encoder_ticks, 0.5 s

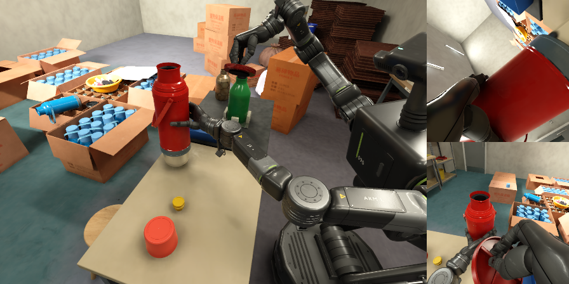R joints 151 51 -93 95 -87 81 -99, 564 -212 417, 23 45 -86, 91 -40 3, 0, tips 17 38 124, 22 53 126, 7 52 125, -12 50 121, -27 49 109. L joints 99 -4 -83 57 -7 -28 -5, 782 -160 225, 100 8 2, -8 100 1, 96, tips 1 3 123, 21 -128 110, 4 -127 114, -13 -126 110, -28 -120 90. Torso joints 123. Camera 638 487 634, 0 -79 -62, -100 -3 4
3765,2623,987,3127,1059,2965,917,0,17,38,124,22,53,126,7,52,125,-12,50,121,-27,49,109,3169,2008,1101,2699,1971,1733,1993,96,1,3,123,21,-128,110,4,-127,114,-13,-126,110,-28,-120,90,123

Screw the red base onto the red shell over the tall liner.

3764,2624,986,3128,1058,2964,917,0,21,84,95,17,20,108,5,40,118,-12,45,119,-27,50,109,3077,1995,1098,2659,1777,1756,2122,96,-2,-31,125,21,-118,116,4,-120,116,-13,-120,113,-28,-117,92,124
